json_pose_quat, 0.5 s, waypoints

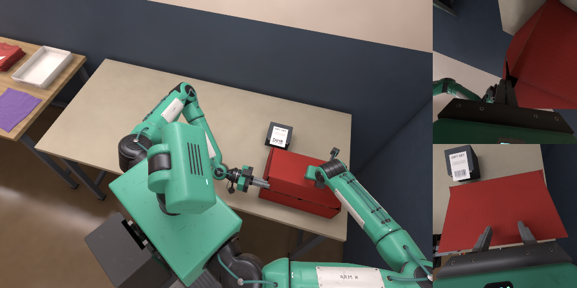R 573 -193 1041, 29 18 -94, 50 -87 -1, 58. L 444 -67 969, 49 -87 0, 85 48 -24, 2. Base. Camera -42 -256 2019, 38 39 -84, 73 -68 1
{"right": {"position": [0.573, -0.193, 1.041], "rotation": [0.048, -0.951, -0.255, -0.167], "gripper": 0.058}, "left": {"position": [0.444, -0.067, 0.969], "rotation": [0.563, 0.281, 0.649, -0.427], "gripper": 0.002}, "base": [0.000, 0.000, 0.000]}

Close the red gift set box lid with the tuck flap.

{"right": {"position": [0.630, -0.137, 1.010], "rotation": [0.019, -0.964, -0.261, -0.046]}, "left": {"position": [0.445, -0.064, 0.969], "rotation": [0.563, 0.285, 0.650, -0.423], "gripper": 0.003}}
